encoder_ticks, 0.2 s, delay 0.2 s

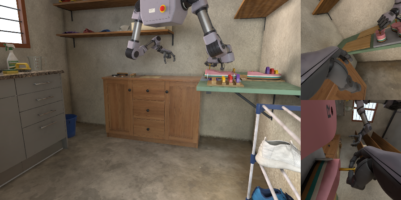R joints -7 25 104 101 -62 -134, 450 -177 969, 75 47 -47, -33 88 35, 0, tips 15 36 108, 22 56 109, 5 45 63, -12 43 56, -28 39 51. L joints -12 13 131 42 -73 -20, 399 192 1004, 10 -26 -96, -80 55 -23, 74, tips 15 -2 125, 25 -91 126, 5 -91 125, -11 -40 66, -27 -38 59. Torso joints 587. Base. Camera -1225 -821 1049, 77 59 -22, 61 -79 0
1965,2327,3229,3195,1344,526,0,15,36,108,22,56,109,5,45,63,-12,43,56,-28,39,51,1906,2194,3534,2521,1212,1817,74,15,-2,125,25,-91,126,5,-91,125,-11,-40,66,-27,-38,59,587,0,0,2048

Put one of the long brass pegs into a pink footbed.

1965,2328,3229,3195,1344,526,7,15,29,108,23,63,109,5,44,66,-12,42,59,-28,38,53,1906,2194,3534,2521,1212,1817,74,15,-1,125,24,-91,125,5,-91,125,-11,-40,66,-27,-38,59,587,0,0,2048
